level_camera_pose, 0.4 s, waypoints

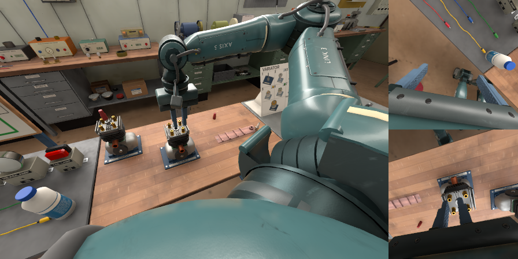R -49 297 331, 0 100 0, -94 0 -34, 20. L -532 238 -57, 1 100 0, 61 0 79, 110. Base. Head -40 45. Camera 497, 0 71 71, 100 0 0
R488574333500600500406500466020 L367560236501600500561500579110 B500500500 E500500

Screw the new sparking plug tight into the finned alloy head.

R523580347499600500401499487020
